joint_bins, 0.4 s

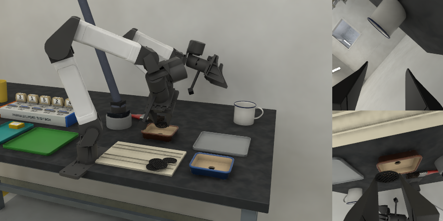R joints 34 -17 130 47 58 -55, 232 -110 85, -6 59 -80, -100 -9 1, 44. L joints -21 -49 164 -10 61 23, 343 305 134, 96 -15 -23, 2 87 -49, 75. Camera 640 -1077 487, -36 88 -32, 93 38 1

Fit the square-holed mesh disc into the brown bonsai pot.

178 144 129 94 143 161 143 128 128 128 128 128 128 255
